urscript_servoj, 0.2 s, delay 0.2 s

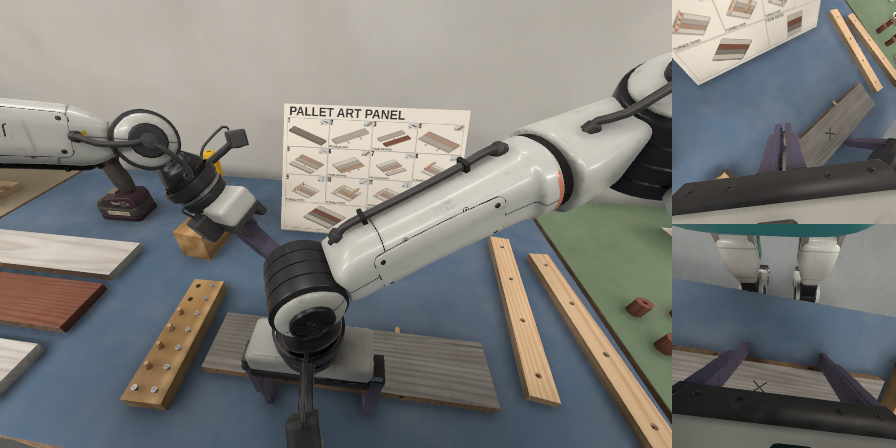R joints 107 5 -108 115 99 -68 113, 289 26 14, 0 0 -100, 11 99 0, 128. L joints 123 41 -126 106 -53 47 10, 469 93 104, 8 -47 -88, -58 -74 34, 6. Torso joints 254. Base. Head 0 40. Camera 155 0 453, 77 0 -64, 0 -100 0
servoj([1.8616, 0.0835, -1.8882, 2.0150, 1.7221, -1.1880, 1.9679]) # right
rq_move(0) # right
servoj([2.1402, 0.7218, -2.2050, 1.8499, -0.9228, 0.8200, 0.1804]) # left
rq_move(243) # left
set_torso([0.254])
set_base([0.000, 0.000, 0.0000])
set_head([-0.0010, 0.6987])

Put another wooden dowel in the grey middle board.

servoj([1.8616, 0.0844, -1.8881, 2.0155, 1.7218, -1.1873, 1.9676]) # right
servoj([2.1916, 0.4504, -2.2342, 1.7754, -0.9053, 0.9097, 0.5480]) # left
rq_move(255) # left
set_base([0.000, 0.000, -0.0001])
set_head([-0.0023, 0.6987])
